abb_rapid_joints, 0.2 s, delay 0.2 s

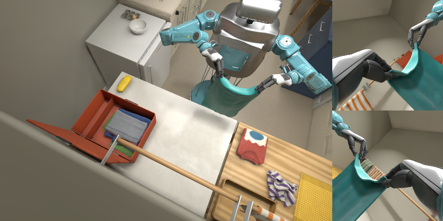R joints 90 42 -51 118 59 -48 36, 517 -40 507, 51 54 -67, 46 49 74, 0, tips 20 45 125, 21 59 126, 5 49 125. L joints 79 60 -37 119 80 -44 17, 512 162 507, 54 -51 -67, -48 46 -74, 0, tips 16 -40 125, 22 -50 126, 3 -49 124. Torso joints 317. Base. Camera 1129 -52 1278, -38 -17 -91, -44 90 2
T_ROB_R: MoveAbsJ [89.7,41.8,-50.9,117.5,58.5,-47.9,35.5], vmax, fine, tool0;
T_ROB_R: g_MoveTo 0.0;
T_ROB_R: Set_thumb [19.6,45.0,125.2];
T_ROB_R: Set_index [20.8,58.6,126.3];
T_ROB_R: Set_middle [5.0,49.3,124.6];
T_ROB_L: MoveAbsJ [79.2,60.1,-37.3,118.8,79.6,-43.9,17.3], vmax, fine, tool0;
T_ROB_L: g_MoveTo 0.0;
T_ROB_L: Set_thumb [15.8,-39.6,124.9];
T_ROB_L: Set_index [21.6,-50.4,125.6];
T_ROB_L: Set_middle [3.4,-48.5,124.2];
Set_torso [317.2];
Set_base [0.0,0.0,0.0];

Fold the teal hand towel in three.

T_ROB_R: MoveAbsJ [89.8,41.8,-50.9,117.5,58.6,-47.9,35.5], vmax, fine, tool0;
T_ROB_R: Set_thumb [19.2,78.4,108.8];
T_ROB_R: Set_index [19.7,36.7,116.1];
T_ROB_R: Set_middle [5.0,41.4,120.2];
T_ROB_L: MoveAbsJ [79.2,60.1,-37.3,118.8,79.7,-43.9,17.3], vmax, fine, tool0;
T_ROB_L: Set_thumb [19.2,-71.4,109.4];
T_ROB_L: Set_index [18.7,-30.3,115.6];
T_ROB_L: Set_middle [4.9,-39.8,119.4];
Set_base [0.6,0.1,0.0];
